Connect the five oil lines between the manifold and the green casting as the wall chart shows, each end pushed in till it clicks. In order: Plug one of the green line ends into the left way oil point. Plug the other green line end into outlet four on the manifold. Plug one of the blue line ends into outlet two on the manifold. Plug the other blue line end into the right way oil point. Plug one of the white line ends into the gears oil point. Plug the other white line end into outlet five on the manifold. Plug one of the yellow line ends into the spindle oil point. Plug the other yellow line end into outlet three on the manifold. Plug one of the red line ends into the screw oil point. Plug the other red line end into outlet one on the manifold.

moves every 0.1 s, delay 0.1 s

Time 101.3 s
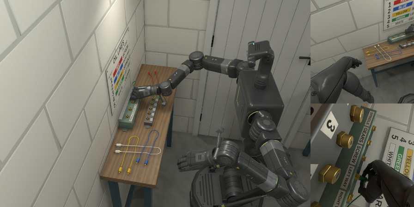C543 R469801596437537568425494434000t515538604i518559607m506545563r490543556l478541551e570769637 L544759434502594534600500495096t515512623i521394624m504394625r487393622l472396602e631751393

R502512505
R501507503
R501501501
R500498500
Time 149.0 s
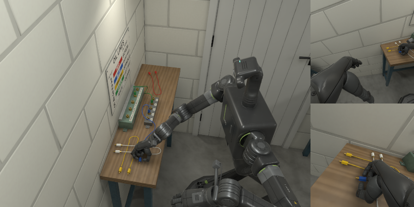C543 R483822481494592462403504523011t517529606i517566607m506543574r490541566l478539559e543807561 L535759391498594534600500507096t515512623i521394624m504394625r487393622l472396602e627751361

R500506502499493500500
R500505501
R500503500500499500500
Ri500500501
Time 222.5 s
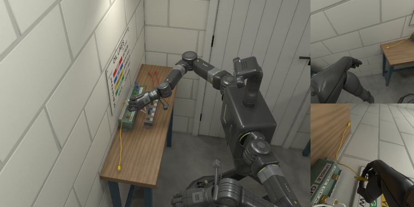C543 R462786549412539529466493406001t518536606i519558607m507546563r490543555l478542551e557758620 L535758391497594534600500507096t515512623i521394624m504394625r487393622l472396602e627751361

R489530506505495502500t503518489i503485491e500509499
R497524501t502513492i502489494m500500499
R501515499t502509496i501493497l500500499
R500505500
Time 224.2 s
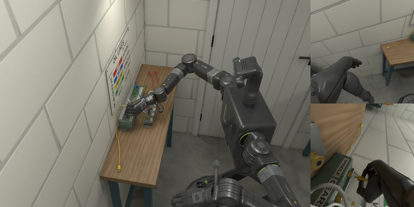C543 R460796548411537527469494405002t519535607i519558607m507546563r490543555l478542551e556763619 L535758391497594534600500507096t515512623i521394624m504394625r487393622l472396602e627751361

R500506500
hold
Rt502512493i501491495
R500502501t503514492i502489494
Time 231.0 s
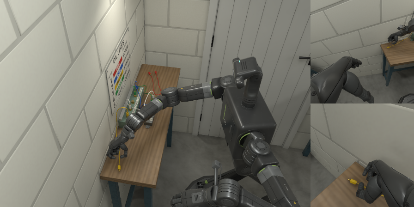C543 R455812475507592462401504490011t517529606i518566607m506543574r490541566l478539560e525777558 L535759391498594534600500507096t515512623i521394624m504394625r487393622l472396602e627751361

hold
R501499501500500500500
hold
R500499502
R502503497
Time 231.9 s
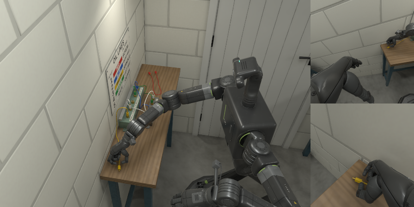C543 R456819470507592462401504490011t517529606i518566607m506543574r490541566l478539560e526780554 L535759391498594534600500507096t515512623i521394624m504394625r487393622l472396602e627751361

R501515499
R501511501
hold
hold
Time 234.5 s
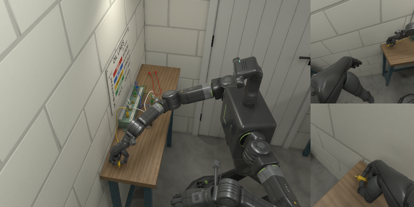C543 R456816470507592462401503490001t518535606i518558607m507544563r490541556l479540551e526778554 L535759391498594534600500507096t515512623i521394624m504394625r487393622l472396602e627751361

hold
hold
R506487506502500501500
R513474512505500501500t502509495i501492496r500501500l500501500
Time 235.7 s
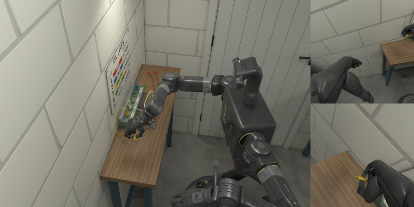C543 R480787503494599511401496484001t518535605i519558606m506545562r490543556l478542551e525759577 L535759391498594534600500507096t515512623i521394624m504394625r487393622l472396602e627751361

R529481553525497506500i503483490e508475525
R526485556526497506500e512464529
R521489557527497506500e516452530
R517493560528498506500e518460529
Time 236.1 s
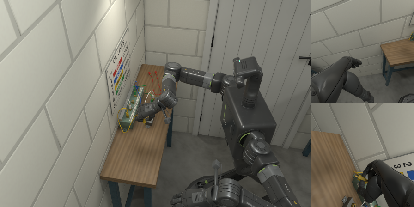C543 R490781524484590541403493479001t518536606i518558607m506545562r490543556l478542551e530744590 L535758391498594534600500507096t515512623i521394624m504394625r487393622l472396602e628751361

R513497561528498506500e518479527
R510500561527497506500e519492529
R508505563527497506500e522499532
R506509561525498507500e523503532
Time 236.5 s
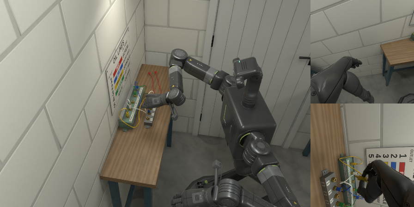C543 R495779551474565572404493472001t518536606i518558607m506545562r490543556l478542551e539739603 L535759391498594534600500507096t515512623i521394624m504394625r487393622l472396602e627751361

R503522555521498505500t502517490i503484491m500501500e523512528
R499533547517498504500t501513493i502488494r500501499e519516523
R498538533511499502500t501508496i501492497
R498538520506500502500
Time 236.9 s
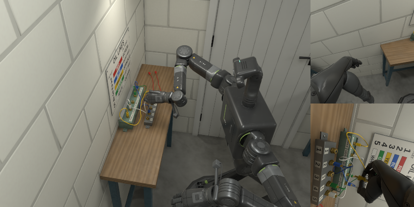C543 R495789573468540586406495467001t517535606i518558607m506545562r490543555l478542551e547744613 L535758391497594534600500507096t515512623i521394624m504394625r487393622l472396602e628751361

R499532508502500501500
R499525502
R499514500
R500506501t501512494i502490495r500500501
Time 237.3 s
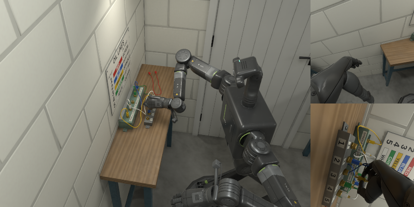C543 R495801576468536587406495467002t517535606i518558607m506545562r490544555l478542551e546750612 L535759391498594534600500507096t515512623i521394624m504394625r487393622l472396602e628751361

Rt502514493i503488494
Rt502515491i503486492
Rt503517490i501484491
Rt504518489i500484490
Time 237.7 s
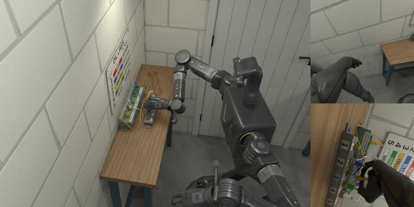C543 R495802576468537587406495467001t516536606i521558607m506545562r490543556l478542551e546750612 L535759391498594534600500507096t515512623i521394624m504394625r487393622l472396602e628751361

Rt504519488i503482489
hold
R500500501
hold
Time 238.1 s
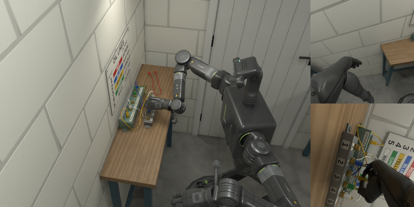C543 R495802576468537587406495467001t516536606i518558607m506545562r490543556l478542551e546750612 L535759391498594534600500507096t515512623i521394624m504394625r487393622l472396602e628751361

Rt503517490i503484490
R500501501t503513493i503488493m500500499r500500499l500500499
R499504500499499501500t502509496i501491496
R499508499t502511495i499490495
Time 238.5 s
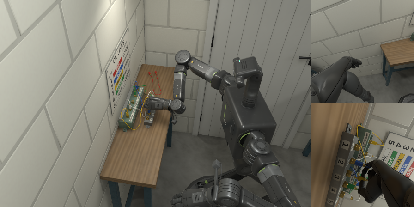C543 R495802576467537587406494467001t516536606i522558607m506545561r490543555l478542550e546751612 L535759391497594534600500507096t515512623i521394624m504394625r487393622l472396602e628751361

R500509500499500501500t503513493i499488494m500500501l501500501
R500507501t503515491i503486492
R500506502t503517489i503484490
R500506502t504519488i502483489e498500498
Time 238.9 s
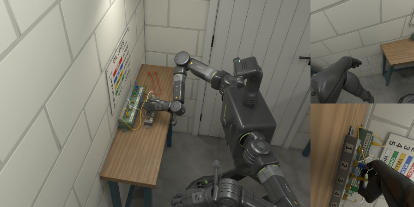C543 R494805576467538587406492467001t515536606i519558607m506545562r490543555l478542551e545753611 L535759391497594534600500507096t515512623i521394624m504394625r487393622l472396602e628751361

Rt504520488i503482488
Ri504482489
hold
hold
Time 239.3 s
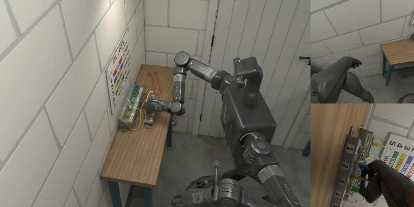C543 R494805575467538586406492467000t514536605i518558607m506545562r490543555l478542551e545752611 L535759391497594534600500507096t515512623i521394624m504394625r487393622l472396602e627751361

R500499501
R501495501
R500495501
Rt505517490i503484490
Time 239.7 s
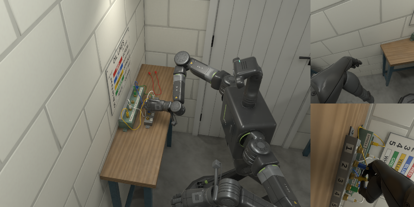C543 R494804576467538587406493467000t514536606i518558607m506545562r490543555l478542551e545752611 L535759391498594534600500507096t515512623i521394624m504394625r487393622l472396602e627751361

Rt505514492i503486492
R500499501t504510495i502490495
Rt504509496i501491496
hold
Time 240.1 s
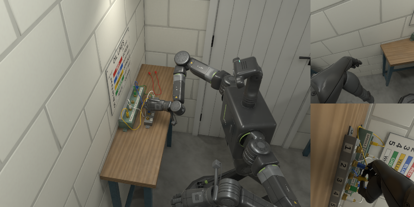C543 R494804575467538587406493467001t516535606i519558608m506545562r490543555l478542551e545751611 L535759391498594534600500507096t515512623i521394624m504394625r487393622l472396602e627751361

hold
hold
R500501502500499502500
R499503503
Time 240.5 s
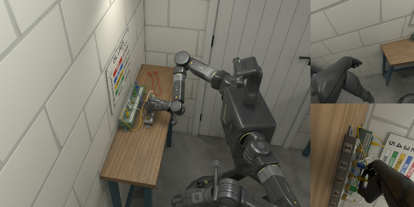C543 R494804576466537586406491467002t517535607i518558608m506545562r490543555l478542551e545752611 L535759391498594534600500507096t515512623i521394624m504394625r487393622l472396602e627751361

R499505503500500502500
R499505502
R500505502t502512493i502489494
R500504502t503514492i503488493
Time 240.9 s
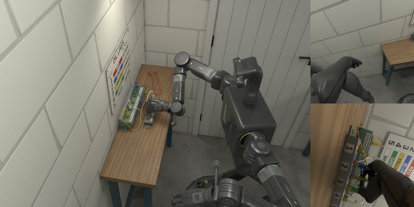C543 R494805576466536587406490467001t516535606i518558608m506545562r490543555l478542551e545753611 L535759391497594534600500507096t515512623i521394624m504394625r487393622l472396602e627751361

Rt504516491i503486491
Rt504517490i501484490
R501503502501500499500t505518490i498484490
Rt505519489i501482489
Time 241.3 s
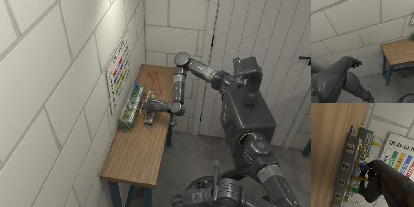C543 R494806576466537587406490467000t514537605i520558607m506545562r490543555l478542551e545753611 L535759391498594534600500507096t515512623i521394624m504394625r487393622l472396602e627751361

Ri503482489
hold
hold
R500502502
R500503502
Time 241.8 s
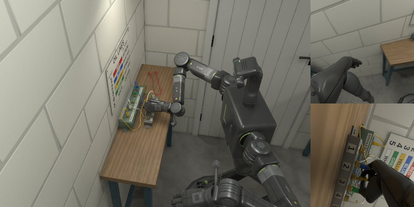C543 R494806576466536587406491467000t514537605i518558607m506545562r490543555l478542551e545753611 L535759391497594534600500507096t515512623i521394624m504394625r487393622l472396602e627751361

R500504501
hold
R500503502
hold
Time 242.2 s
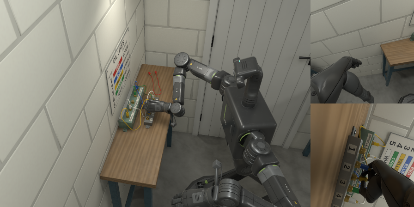C543 R494806576466536587406490467000t513537605i518558607m506545562r490543555l478542551e545753611 L535759391497594534600500507096t515512623i521394624m504394625r487393622l472396602e627751361

hold
R502502502501500497500t507521487i504480487
R504503502502500495500t508523485i505478485
R504505503t507523484i505478484
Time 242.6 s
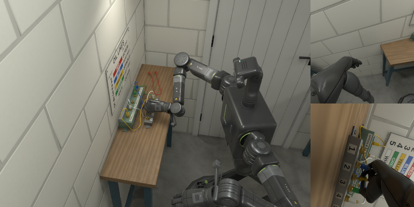C543 R494806576467537587406492467000t514537605i519558607m506545562r490543555l478542551e545753611 L535759391497594534600500507096t515512623i521394624m504394625r487393622l472396602e627751361

R504509503t507523484
R504512503i505477484
R504513503
R503513504
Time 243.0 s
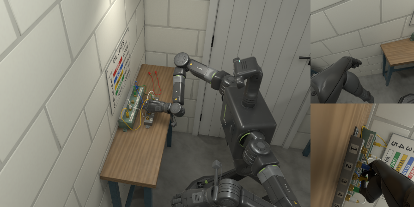C543 R494807576467536587406493468000t513538605i518558607m506545562r490543555l478542551e545754611 L535759391497594534600500507096t515512623i521394624m504394625r487393622l472396602e627751361

R502513505
R502513504
R503514503
R504514503e497502497
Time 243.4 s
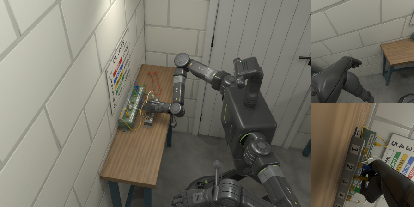C543 R494808576467537587406492468000t511539604i518558607m506545562r490543555l478542551e545754611 L535759391497594534600500507096t515512623i521394624m504394625r487393622l472396602e627751361

R505514504
R504511505
R504511506502499497500
R503506504
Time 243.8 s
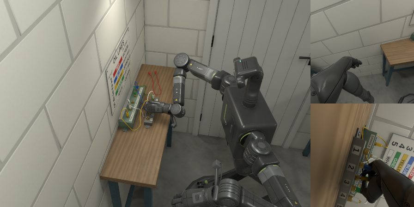C543 R495809576467537587406492467000t511539604i518559608m506546563r490543555l478542551e545754611 L535759391497594534600500507096t515512623i521394624m504394625r487393622l472396602e628751361

R502500503
R501498502
R501497502
hold
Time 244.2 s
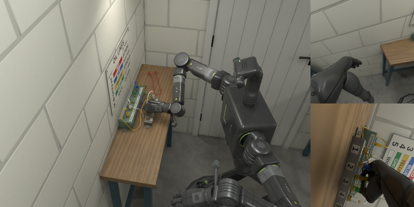C543 R495808576467537587406495467000t513538605i519558608m506546563r490543555l478542551e545753611 L535759391498594534600500507096t515512623i521394624m504394625r487393622l472396602e627751361

hold
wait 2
Rt507522485i505476483
Rt506516490i503482488m500499503r500499502l500499501
R500500501t505503498i501494496m500499506r500498506l501498505
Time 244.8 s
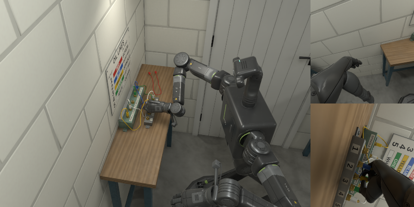C543 R495808576467537587406495467000t514538605i519558608m506546563r490543555l478542551e545753611 L535759391498594534600500507096t515512623i521394624m504394625r487393622l472396602e628751361

Rt504493502i499504499m500499509r500498509l500499506
Rt504492503i499506499r500498507l501498507
R500500501t503493503i498506500m500500508r500499505
Rt501497500m500500506r500500502
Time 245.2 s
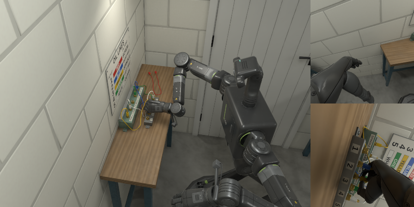C543 R495808576467537587406495467009t518530607i518564607m506544573r490540565l479539559e545753611 L535758391497594534600500507096t515512623i521394624m504394625r487393622l472396602e628751361

Rt500500499m500500505r500500501l500500501
Rt499501499
R499496502m499500502
R500491502
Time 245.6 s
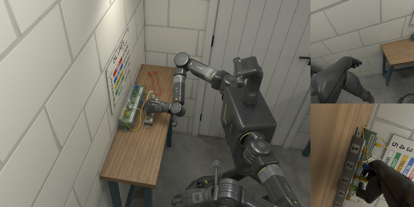C543 R495808576467537587406495466010t518530607i517566608m507543576r490540566l479539560e545753611 L535758391497594534600500507096t515512623i521394624m504394625r487393622l472396602e628751361

R500486501i500499500
R500484501m500500499
R500490501i500498500m500500497
Rm500500498
